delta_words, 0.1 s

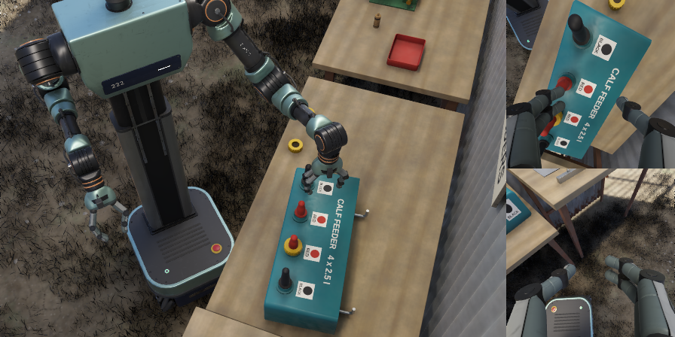R -458 1454 820, 28 77 -58, -90 0 -44, 42, tips 0 -31 146, 12 29 147, -12 29 147. L 179 1414 948, 0 100 0, 99 0 12, 75, tips 0 46 145, 12 -46 146, -12 -45 146. Base. Camera 1685, -2 81 58, 100 3 0

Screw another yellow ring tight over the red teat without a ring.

R right 0 tipaway 0t500500500i500500500m500501500 L right 10 away 21 ccw 13 open 1t500500500i500500500m500500500 B500500500
